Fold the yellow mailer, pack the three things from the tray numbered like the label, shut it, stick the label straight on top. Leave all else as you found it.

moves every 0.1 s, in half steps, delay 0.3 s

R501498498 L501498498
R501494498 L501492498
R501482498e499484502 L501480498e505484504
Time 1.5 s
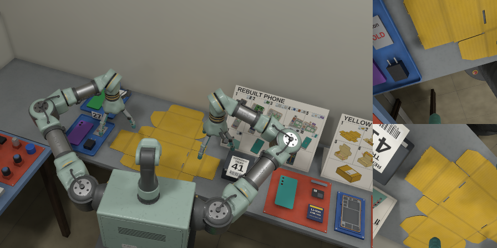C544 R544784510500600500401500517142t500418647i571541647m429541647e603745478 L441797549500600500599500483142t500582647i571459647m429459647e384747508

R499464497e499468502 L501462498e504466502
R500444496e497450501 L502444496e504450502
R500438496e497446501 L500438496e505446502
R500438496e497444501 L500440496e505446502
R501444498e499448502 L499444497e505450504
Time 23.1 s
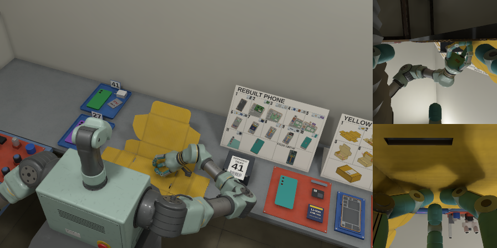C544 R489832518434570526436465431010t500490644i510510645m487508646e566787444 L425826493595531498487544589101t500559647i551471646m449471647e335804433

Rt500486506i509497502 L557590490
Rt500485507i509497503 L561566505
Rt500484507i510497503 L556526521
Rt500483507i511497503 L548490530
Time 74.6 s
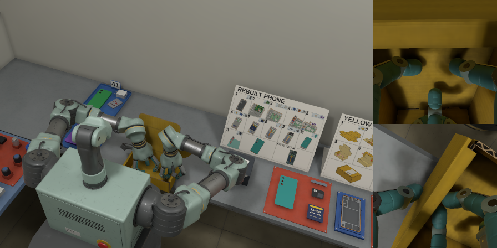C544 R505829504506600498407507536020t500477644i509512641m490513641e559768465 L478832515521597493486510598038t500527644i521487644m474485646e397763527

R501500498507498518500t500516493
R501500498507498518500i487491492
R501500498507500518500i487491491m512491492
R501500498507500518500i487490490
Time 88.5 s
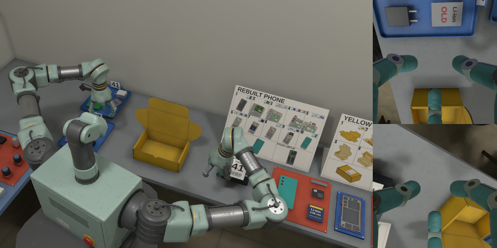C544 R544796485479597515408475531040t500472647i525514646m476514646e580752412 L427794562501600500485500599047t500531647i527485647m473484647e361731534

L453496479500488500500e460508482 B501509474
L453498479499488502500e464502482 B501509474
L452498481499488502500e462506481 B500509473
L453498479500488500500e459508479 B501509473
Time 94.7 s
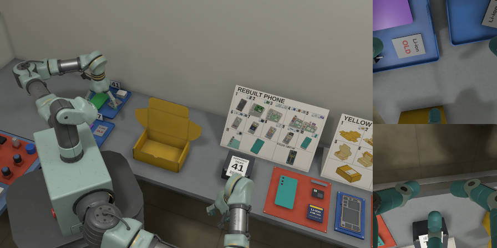C544 R550796439490597524440475576040t500472647i525514646m476514646e539752357 L421799588501600504503496600128t500574648i561464649m438464649e354745562

L478532604507522499500t500498500i498501500m502501500e530502520
L478532604507522499500t500494501i492504501m507504501e537498525
L479532605509522500500t500500499i500500499m499500499
L479532607509522500500t500498499i499501499m501501499
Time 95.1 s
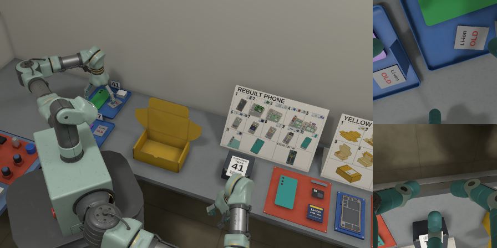C544 R550796439490597524440475576040t500472647i525514646m476514646e539752357 L417805606503600508516492598124t500571647i560465647m439465648e356744564

L478534604508522501500t500498499m500500499
L480526583506518501500t500496500i495503500m505503500
Lt500490501i487508501m513507501
L494502517t500498500i497501500m502501500
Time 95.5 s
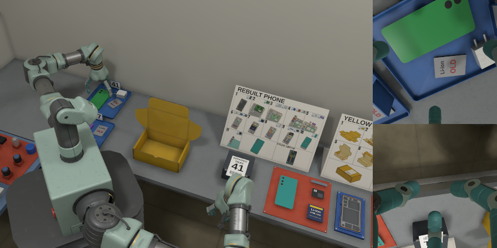C544 R550796439490597524440475576040t500472647i525514646m476514646e539752357 L414811625504599511529489595116t500567647i556467647m443467647e363744568

Lt500503499i505497499m496497499
Lt500505499m493496499
hold
hold
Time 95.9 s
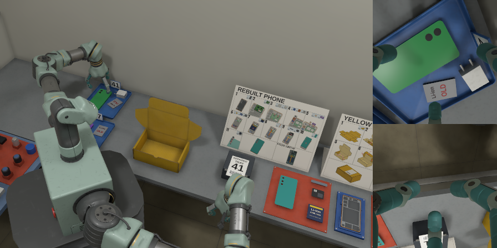C544 R550796439490597524440475576040t500472647i525514646m476514646e539752357 L412815636505599512536487592099t500560647i548472648m451472648e369743571

hold
L503496497
hold
hold
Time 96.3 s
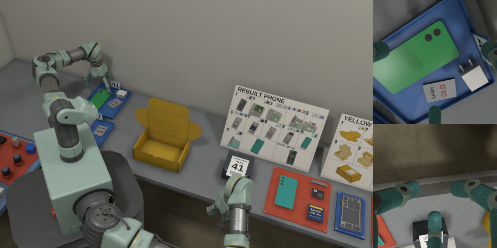C544 R550796439490597524440475576040t500472647i525514646m476514646e539752357 L412815636505599513536486592113t500565646i555468646m444468647e369743571

hold
L499498497t500498500i499501500
L497506497i498501500m502501500
L497514497t500495500i496502500m503502500
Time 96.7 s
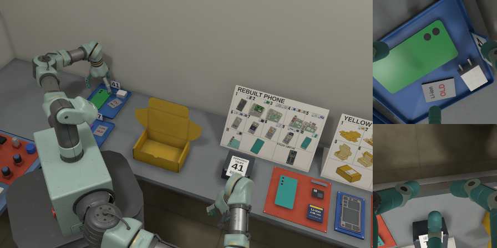C544 R550796439490597524440475576040t500472647i525514646m476514646e539752357 L412815636505599513536486592113t500565646i556468646m444468647e369743571

L495520496m504502500
L495522496t500498500i496502500
L495524496t500494501i490506501m509505501
L495524496t500498500i495503500m504502500
L495524496500498500500t500498500m503502500
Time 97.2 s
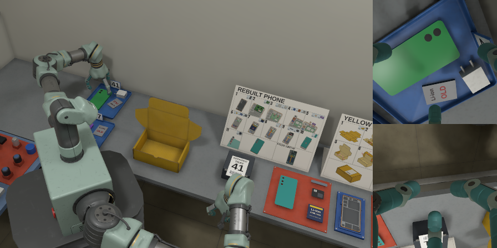C544 R550796439490597524440475576040t500472647i525514646m476514646e539752357 L412817636505599513536486592106t500560646i553469646m447469647e369743572

L495524496t500499500i500501500m502501500
L495530496t500497500m502501500
L497538497t500496500
L499542497i494503500m505503500
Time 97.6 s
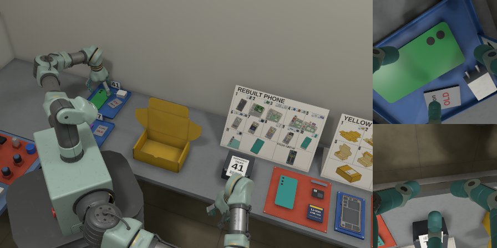C544 R550796439490597524440475576040t500472647i525514646m476514646e539752357 L411821635505599513536486592094t500557647i546473647m452472647e370743572

L499540497i500499500m500500499
L498526499t500497500i496502500m504503500
Lt500499500i502498500m498499500
Lt500497500i500499500m504502500
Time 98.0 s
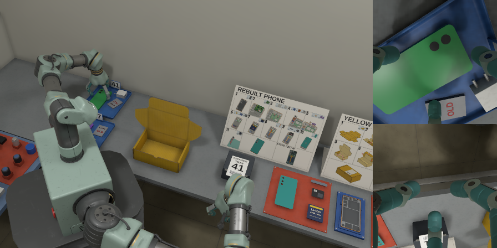C544 R550796439490597524440475576040t500472647i525514646m476514646e539752357 L411828635505599513536487592089t500553647i545475647m455474647e372743573

Lt500489496m509505496
Lt500497500i494502500m505503500
Lt500495500i487506499m509505500
Lt500492500i480510498m514508499
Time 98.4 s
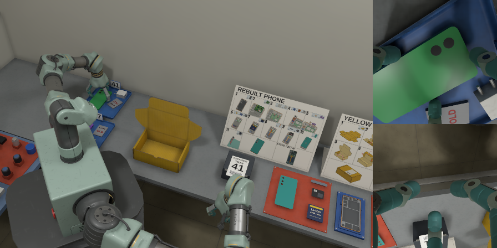C544 R550796438490597524440475576040t500472647i525514646m476514646e539752357 L411831635505599512536487593087t500551647i546475646m456475646e374744574

Lt500489499i479511498m516509498
Lt500487498i475512496m521511496
hold
hold
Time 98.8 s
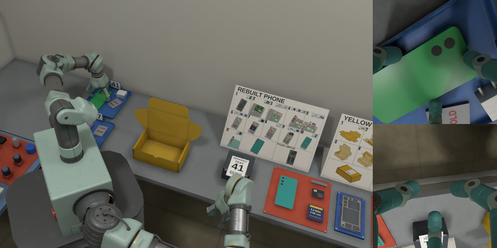C544 R550796438490597524440475576040t500472647i525514646m476514646e539752357 L411831635504599512536487593075t500542646i544477646m460479646e374744574

hold
hold
hold
hold
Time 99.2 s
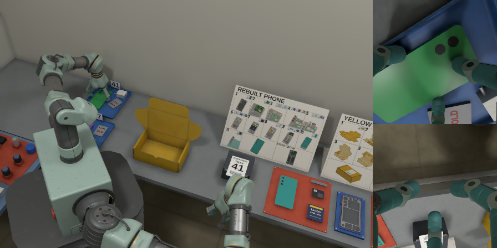C544 R550796438490597524440475576040t500472647i525514646m476514646e539752358 L410831635504599512535487593064t500530644i543480646m461483646e374744574

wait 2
L502500501
L502498501
L502496501
L502492501
L502490501
L500488500
L499484497
L499482497t500501500m521503496
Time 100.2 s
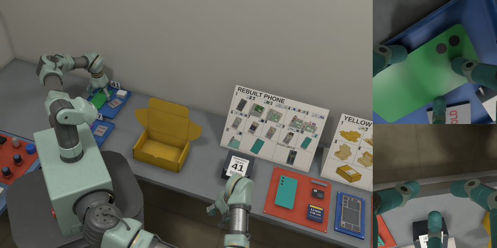C544 R550796439490597524440475576040t500472647i525514646m476514646e539752357 L411831635504599512536487593062t500530644i542482646m460485646e373744573

L499482497t500501500m520503496
L499476497t500499500
L498468499492500503500t500499500m522504495
L499462497484500506500
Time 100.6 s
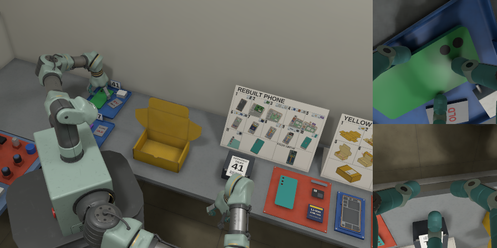C544 R550796439490597524440475576040t500472647i525514646m476514646e539752357 L411829635505599513536487592060t500530644i539485646m461486646e372744573

L499464488480500506500
L497472472484500506500
L491482457
L487492446497500503500
